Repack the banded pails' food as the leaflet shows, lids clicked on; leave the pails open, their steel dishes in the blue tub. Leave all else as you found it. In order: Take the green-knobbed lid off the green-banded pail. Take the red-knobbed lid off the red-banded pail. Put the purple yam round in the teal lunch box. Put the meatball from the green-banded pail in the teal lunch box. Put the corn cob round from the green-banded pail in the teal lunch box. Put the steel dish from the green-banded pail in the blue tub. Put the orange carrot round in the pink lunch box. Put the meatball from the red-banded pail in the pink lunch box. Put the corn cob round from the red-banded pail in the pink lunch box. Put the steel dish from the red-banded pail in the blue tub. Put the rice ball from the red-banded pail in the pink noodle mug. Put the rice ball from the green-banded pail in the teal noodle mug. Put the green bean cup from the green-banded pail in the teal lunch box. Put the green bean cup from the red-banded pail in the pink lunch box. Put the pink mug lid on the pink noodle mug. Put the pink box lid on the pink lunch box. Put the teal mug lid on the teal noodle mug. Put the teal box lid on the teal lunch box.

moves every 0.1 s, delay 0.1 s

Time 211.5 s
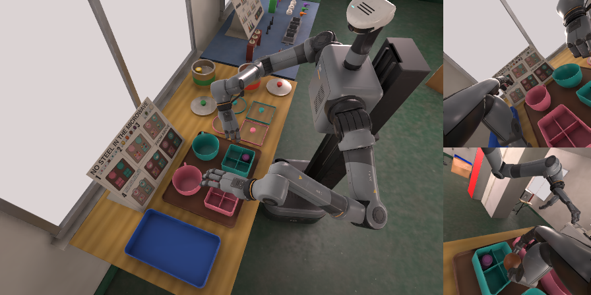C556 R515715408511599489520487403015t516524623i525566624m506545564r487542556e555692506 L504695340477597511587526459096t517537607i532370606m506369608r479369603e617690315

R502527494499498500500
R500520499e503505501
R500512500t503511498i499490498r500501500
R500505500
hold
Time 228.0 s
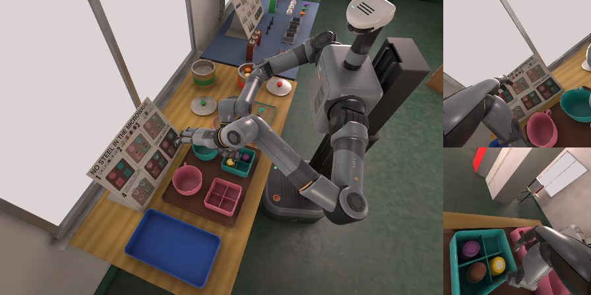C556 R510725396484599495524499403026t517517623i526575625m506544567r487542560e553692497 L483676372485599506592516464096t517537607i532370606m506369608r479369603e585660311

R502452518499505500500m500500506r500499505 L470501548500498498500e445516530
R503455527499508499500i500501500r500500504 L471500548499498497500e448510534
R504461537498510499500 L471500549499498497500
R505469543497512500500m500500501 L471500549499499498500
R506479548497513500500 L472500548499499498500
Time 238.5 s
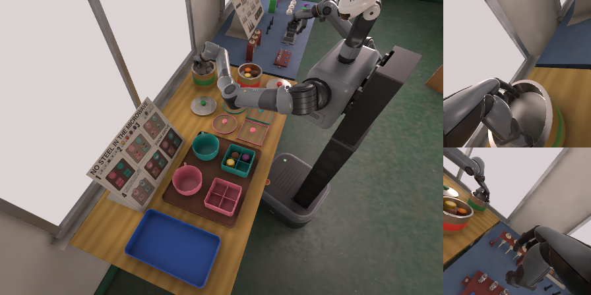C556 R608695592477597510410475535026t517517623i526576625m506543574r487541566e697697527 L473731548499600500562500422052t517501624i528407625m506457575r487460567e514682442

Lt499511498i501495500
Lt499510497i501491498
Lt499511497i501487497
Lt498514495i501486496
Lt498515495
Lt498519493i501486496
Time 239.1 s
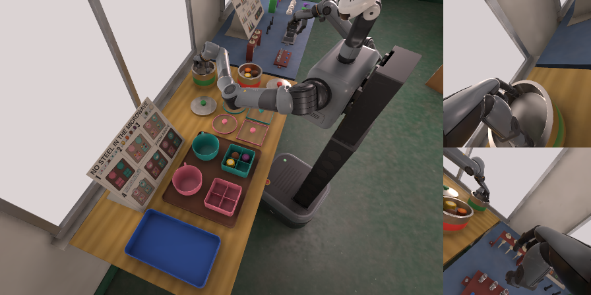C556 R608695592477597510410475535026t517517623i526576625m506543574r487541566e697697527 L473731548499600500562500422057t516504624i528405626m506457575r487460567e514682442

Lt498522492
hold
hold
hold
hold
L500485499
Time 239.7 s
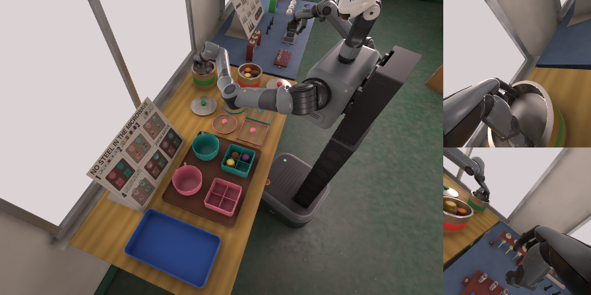C556 R608695592477597510410475535026t517517623i526576625m506543574r487541566e697697527 L473731548499600500562501422058t516506624i528407626m506457575r487460567e514682442

L500469498t499514495i501486496
L501455494500499500500t499516494e490483493
L501452485500497500500e487483486
L501464468500494500500t499515495e485493469
L502482451500491499500
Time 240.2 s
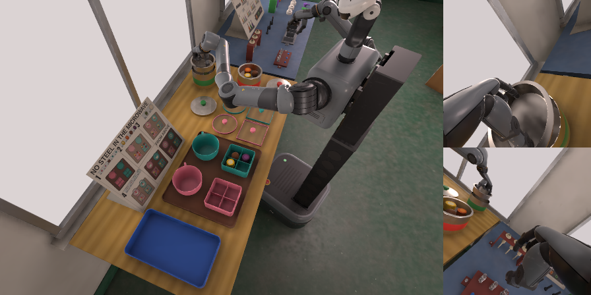C556 R608695593477597510410475535026t517517623i526576625m506543574r487541566e697697527 L473714545499600500564501423058t516506623i528406626m506457575r487460567e510676438

L502494441500489499500
L502498439500489499500
L502500439499489499500
L502501440499489499500
L502501440499489499500e502495448
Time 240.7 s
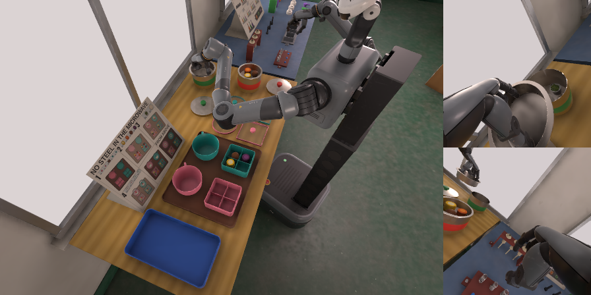C556 R607695592477597510410475535026t517517623i526576625m506543574r487541566e697697527 L474709514499600501578501437057t516505624i528406626m506457575r487460567e505680410

L501501440499489500500
L499500439499489500500
L497500439499489499500
L496501439499489499500
L495501440499489499500
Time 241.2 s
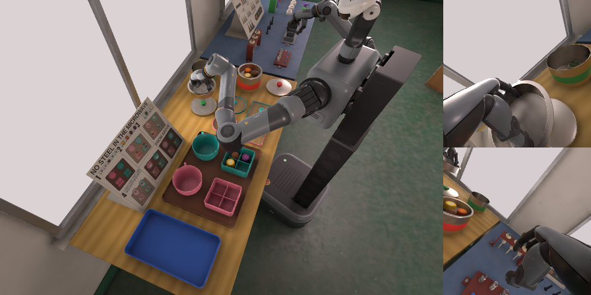C556 R608695592477597510410475535026t517517623i526576625m506543574r487541566e697697527 L475709484499600501588502453057t516505624i528406626m506457575r487460567e510675380

L493500442499489499500
L492500444500489500500e525457459
L493500451500491500500e526451467
Re500500500 L495500460499493500500e522478477
L495500464499493500500e520514480
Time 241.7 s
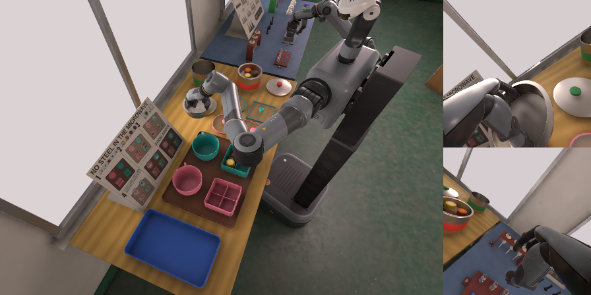C556 R607695592477597510410475535026t517517623i526576625m506543574r487541566e697697527 L471709451499600501596501473058t516505624i528406626m506457575r487460567e523655356

L491501458499492499500e526530477
L488501447499490499500e532531476
L487500440499488500500e534528479
L487500439499488500500e534523482
L486501441499489500500e531519486
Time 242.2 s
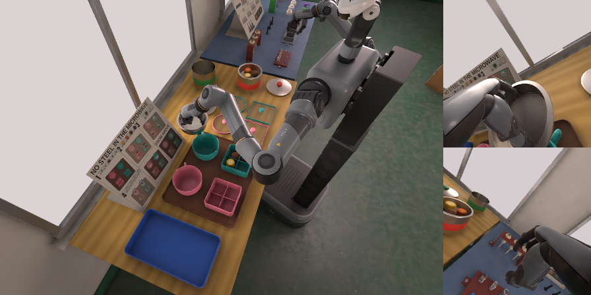C556 R608695592477597510410475535026t517517623i526576625m506543574r487541566e697697527 L466709425500600500599500489058t516505624i528406626m506457575r487460567e538668344

L485502441499489500500e528515489
L485502441499488500500e525512491
L485501441500488500500e521508493
L485501442500489500500e517505495
L485501442499489500500
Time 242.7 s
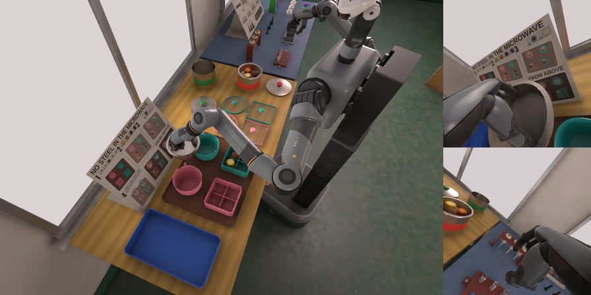C556 R608695592477597510410475535026t517517623i526576625m506543574r487541566e697697527 L459709396499600500600501509058t516505624i528406626m506457575r487460567e554675338

L485502442499489500500
L485502443500489500500
L484502443500489500500e502499499
L484501443499489500500e498496499
L484501443499489500500e495496500
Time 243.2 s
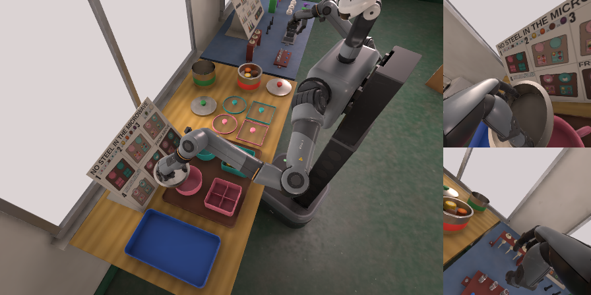C556 R608695592477597510410475535026t517517623i526576625m506543574r487541566e697697527 L450710361500600500595500531058t516505624i528406626m506457575r487460567e558677337

L483501444499489500500e491496502
L483502444500489501500e488496503
L483503444500489501500e485495504
L483505444499489500500e481493506
L483508446499489500500
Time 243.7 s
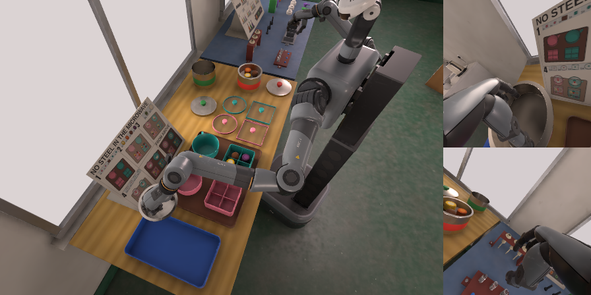C556 R608695592477597510410475535026t517517623i526576625m506543574r487541566e697697527 L441711329500600501586500550058t516505624i528406626m506457575r487460567e553674338

L486518455499491501500
L490530469499494501500
L494534483499496501500
L497530494
L499521499
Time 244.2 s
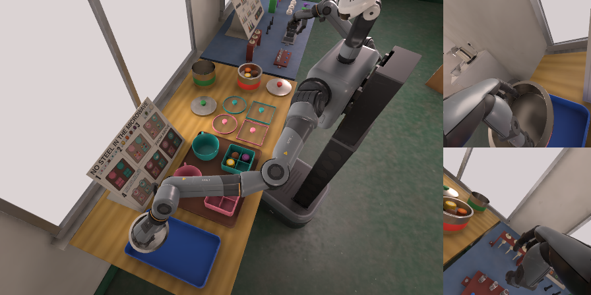C556 R607695592477597510410475535026t517517623i526576625m506543574r487541566e697697527 L435723307500600500578500562058t516505624i528406626m506457575r487460567e542675343

L500511501
L500504501
hold
hold
L500501500
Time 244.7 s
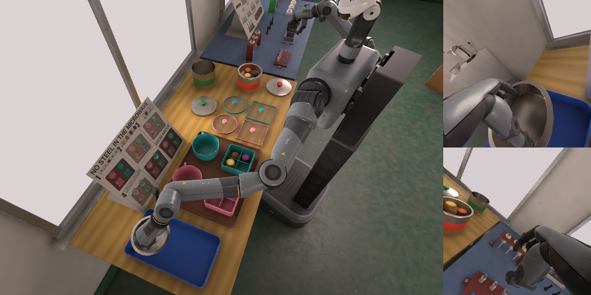C556 R608695592477597510410475535026t517517623i526576625m506543574r487541566e697697527 L434729307500600500578501562058t516505624i528406626m506457575r487460567e542678345

L500509500
L500519500500500499500
L500523500
L500523500
L500521500
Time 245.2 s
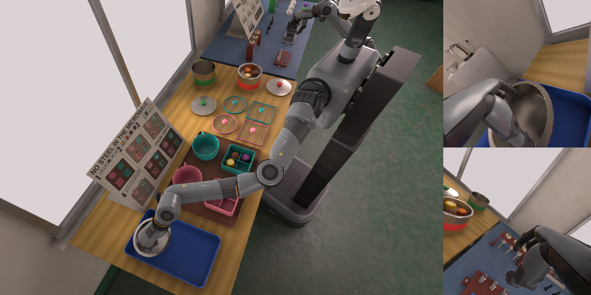C556 R608695592477597510410475535026t517517623i526576625m506543574r487541566e697697527 L434737307501600500578500562058t516505624i528406626m506457575r487460567e540680346

L500519501
L501516501
L500512500
L500506500
hold
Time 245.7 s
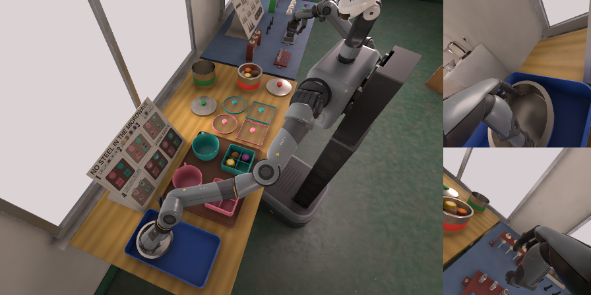C556 R608695592477597510410475535026t517517623i526576625m506543574r487541566e697697527 L434746307500600500578500562058t516505624i528406626m506457575r487460567e539685349

hold
hold
Lt501496500i500501500
hold
Lt501496501i500503500
Lt501485502i499515501m500500498r500500497
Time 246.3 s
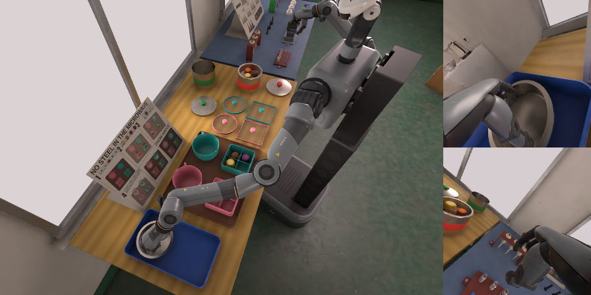C556 R608695592477597510410475535026t517517623i526576625m506543574r487541566e697697527 L434746307500600500578500563054t517502624i528406626m506457575r487460567e539685349

Lt501476501i498524499m500500497
Lt500502499i500498499m500500501r500500501
Li501487499r500500502
hold
hold
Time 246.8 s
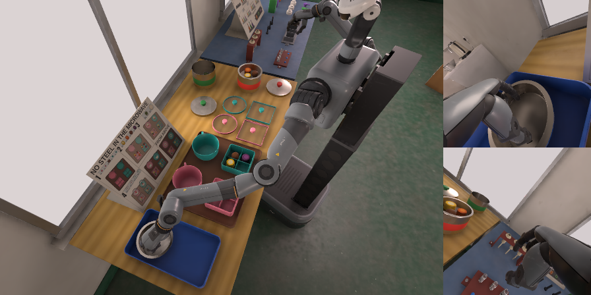C556 R608695592477597510410475535026t517517623i526576625m506543574r487541566e697697527 L434746307500600500578500562047t517497624i527410625m506457575r487460567e539685350

L500482500e504490493
L500463500e507481487
L503448505500502500500
L506442512501505500500
L510444525501510500500
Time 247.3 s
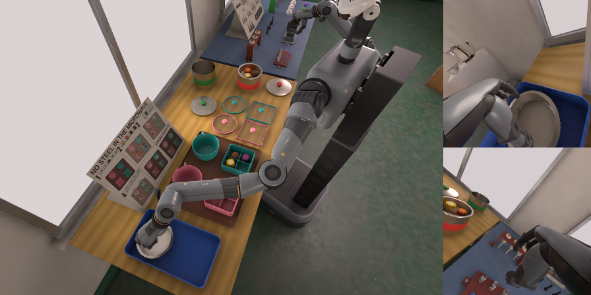C556 R608695592477597510410475535026t517517623i526576625m506543574r487541566e697697527 L435729309500600499579500561053t517501624i528407625m506457575r487460567e542678345

L515452539500515500500
L520467549500519499500
L523481556500522499500
L523491560501524499500e525504493
L524497561501525499500e523502494
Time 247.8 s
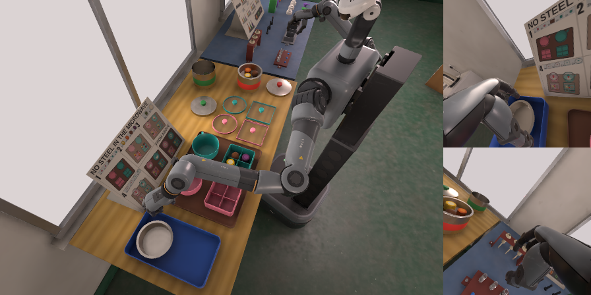C556 R608695592477597510410475535026t517517623i526576625m506543574r487541566e697697527 L445710334500600499595501532053t517501624i528407625m506457575r487460567e556674337

L524499561501525500500e519503496
L524500562501524500500
L524500562501524499500
L524500562501525499500
L524500562501525500500e503499499
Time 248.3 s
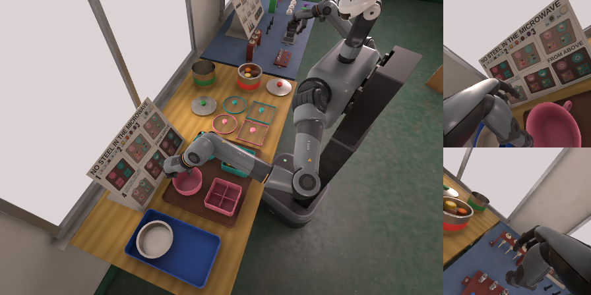C556 R608695592477597510410475535026t517517623i526576625m506543574r487541566e697697527 L458710367500600499599500486053t517501624i528407625m506457575r487460567e566676335

L525500562501524500500
L525500562500524499500
L525500562500525499500
L524499562501525500500e485495502
L525499562501524500500e481494503
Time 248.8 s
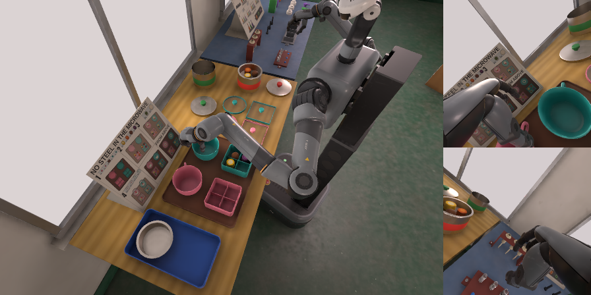C556 R608695592477597510410475535026t517517623i526576625m506543574r487541566e697697527 L472710401500600499582499443053t517501624i528407625m506457575r487460567e564675335

L526500562501524500500e475493506
L526500562501524500500e470489508
L526499562501524499500
L526499562501525499500
L526498562501525500500
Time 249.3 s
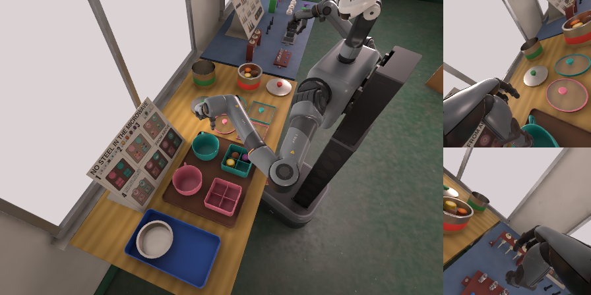C556 R608695592477597510410475535026t517517623i526576625m506543574r487541566e697697527 L486710435500600499549499413053t517501624i528407625m506457575r487460567e549669339

L526498559501523500500e457468525
L520499544501517500500e468467521
L512499528502511500500e480474517
L510499522502509500500
L510499521501508500500
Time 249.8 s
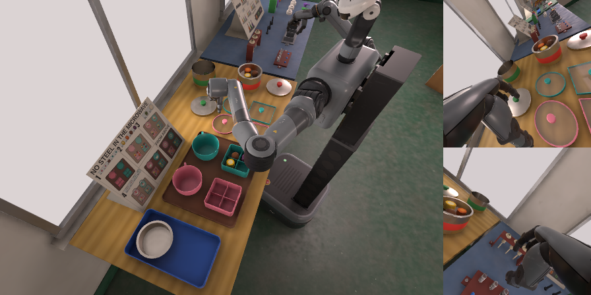C556 R608695593477597510410475535026t517517623i526576625m506543574r487541566e697697527 L497709459500600499517499401053t517501624i528407625m506457575r487460567e529653350

L508499520501507500500e487478516
L507499522501508500500e485506513
L513499531501512500500e477543519
L518500540501515500500
L521500546500518500500
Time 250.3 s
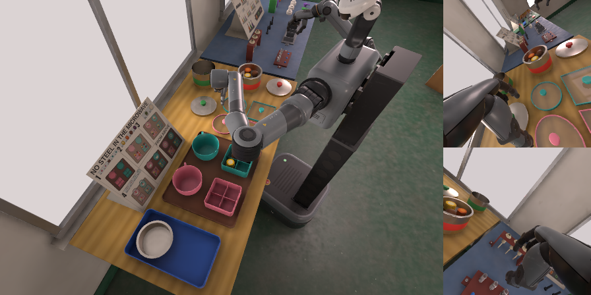C556 R608695592477597510410475535026t517517623i526576625m506543574r487541566e697697527 L503709473500600500498500400053t517501624i528407625m506457575r487460567e520653359

L526499553500521500500
L530499558500523500500
L531499559501523500500
L530499559501523500500
L530499558501523500500
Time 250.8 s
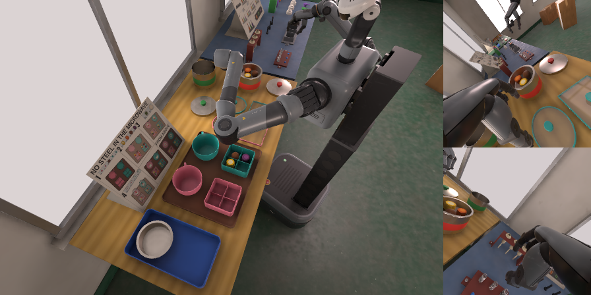C556 R608695593477597510410475535026t517517623i526576625m506543574r487541566e697697527 L518709503500600499458499409053t517501624i528407625m506457575r487460567e506676391

L530498558501523500500
L530499559501523500500
L529499557501522500500
L526500552501520500500
L521504542501516500500
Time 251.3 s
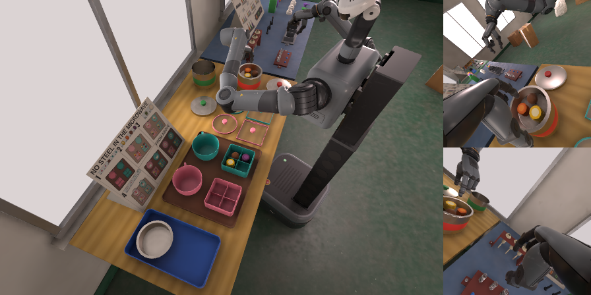C556 R608695593477597510410475535026t517517623i526576625m506543574r487541566e697697527 L534709535500600499423500436053t517501624i528407625m506457575r487460567e508677432

L514512527501510500500
L507516514501505500500
L501512505
L499506500
hold
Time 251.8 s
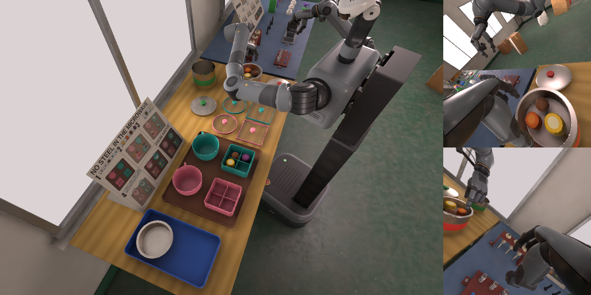C556 R608695593477597510410475535026t517517623i526576625m506543574r487541566e697697527 L539714546500600499415500448053t517501624i528407625m506457575r487460567e516676449

hold
hold
Lt500496500i500504500
Lt500491500i499509500
Lt500489500i499511500
Lt500489500i499511500
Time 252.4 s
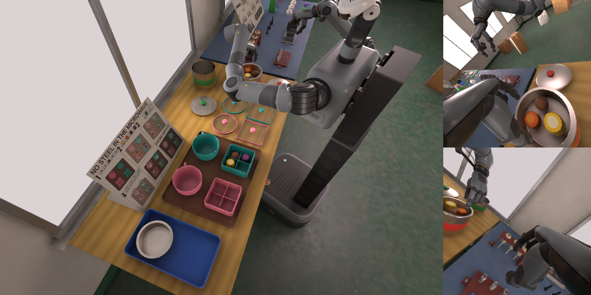C556 R608695592477597510410475535026t517517623i526576625m506543574r487541566e697697527 L539715546500600500415500448044t517495624i527413625m506457575r487460567e516677448

Lt500499500i500501500
Lt500490499i499510499m500500498r500500498
Lt500499500i500503500m500499500r500501500
Lt500498500
Lt499500500m500500501r500500501
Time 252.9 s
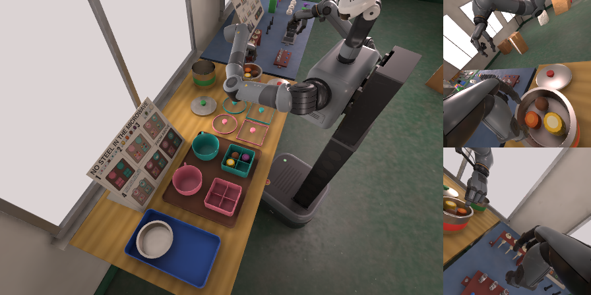C556 R608695592477597510410475535026t517517623i526576625m506543574r487541566e697697527 L539715546500600500415500448030t517486624i526423625m506456575r487460566e516677448

Lt500499500
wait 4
L500504500
L500514500500501501500
L500523500
L500526500501500500500e502508498
L500523500
